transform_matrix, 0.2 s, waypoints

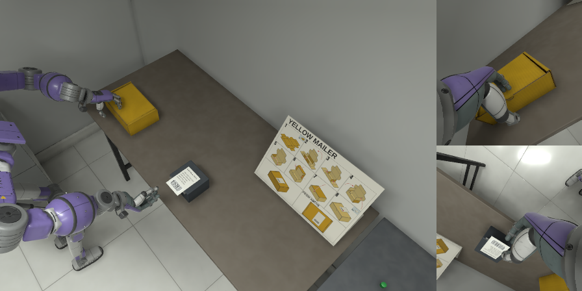R 413 -485 925, 99 0 -14, -14 0 -99, 26, tips 14 26 124, 21 67 126, 4 67 125, -13 68 121. L 503 17 885, 10 0 -99, -99 3 -10, 63, tips 15 -9 124, 21 -84 126, 4 -88 125, -13 -86 121. Base. Camera 214 -1078 2026, 38 45 -81, 76 -65 0
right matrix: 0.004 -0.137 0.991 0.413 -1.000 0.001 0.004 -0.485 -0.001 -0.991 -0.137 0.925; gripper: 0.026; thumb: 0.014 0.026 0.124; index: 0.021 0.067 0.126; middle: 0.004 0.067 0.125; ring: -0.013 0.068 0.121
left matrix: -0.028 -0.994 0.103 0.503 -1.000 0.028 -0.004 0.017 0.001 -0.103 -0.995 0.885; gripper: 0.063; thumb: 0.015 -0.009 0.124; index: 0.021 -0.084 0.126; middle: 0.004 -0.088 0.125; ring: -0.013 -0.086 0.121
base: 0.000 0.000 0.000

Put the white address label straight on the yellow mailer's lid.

right matrix: 0.012 -0.137 0.990 0.441 -1.000 -0.001 0.012 -0.483 -0.001 -0.991 -0.137 0.887; thumb: 0.015 0.026 0.124; index: 0.021 0.068 0.125
left matrix: -0.031 -0.997 0.070 0.500 -1.000 0.031 -0.004 0.017 0.002 -0.070 -0.998 0.875; gripper: 0.048; index: 0.021 -0.086 0.126; middle: 0.005 -0.078 0.126
